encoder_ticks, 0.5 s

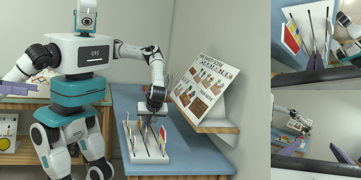R joints -30 33 79 113 -45 91 -63, 276 -421 344, 70 71 -7, 71 -68 21, 128. L joints 97 -6 -123 54 -57 103 8, 432 83 112, -42 40 -81, -69 -72 0, 4. Torso joints 326. Base. Camera 1070 -884 639, -57 77 -29, 78 62 9
1703,2429,2946,3339,1532,3086,1328,128,3152,1978,644,2662,1396,3219,2143,4,326,0,0,2048

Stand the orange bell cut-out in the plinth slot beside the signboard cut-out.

1703,2429,2946,3340,1532,3086,1328,128,3267,2103,679,2866,1416,3216,2199,0,326,0,0,2048
